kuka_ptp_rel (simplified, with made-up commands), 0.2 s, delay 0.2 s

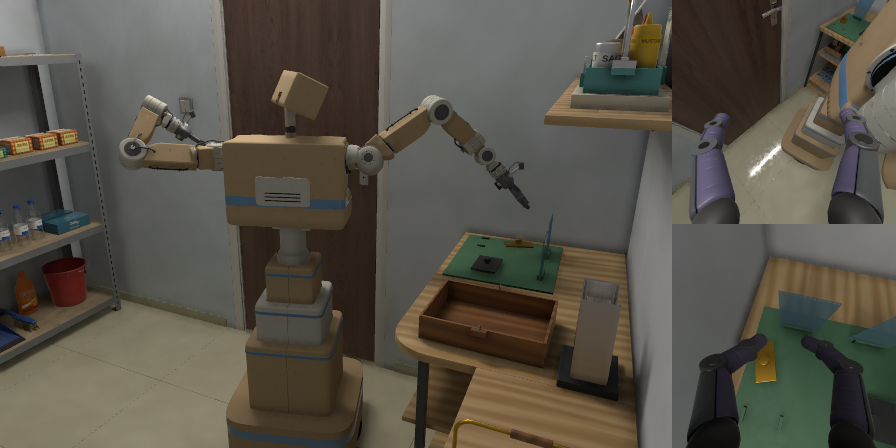R joints -21 135 -52 87 -24 3 -71, 178 -851 973, -6 -68 -73, -100 10 -1, 40, tips 0 -28 146, 0 28 146. L joints 89 123 -33 126 -77 75 166, 167 365 1157, 36 -72 -60, -86 -50 7, 126, tips 0 75 146, 0 -74 147. Torso joints 441. Base. Camera -1807 -468 1554, 93 16 -33, 16 -99 -1

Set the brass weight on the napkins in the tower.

R: PTP_REL {A1 -6.58, A2 -4.90, A3 5.60, A4 -1.89, A5 -0.12, A6 -5.04, A7 0.50}
L: PTP_REL {A1 -0.04, A2 0.02, A3 -0.03, A4 -0.03, A5 -0.02, A6 0.00, A7 -0.09}
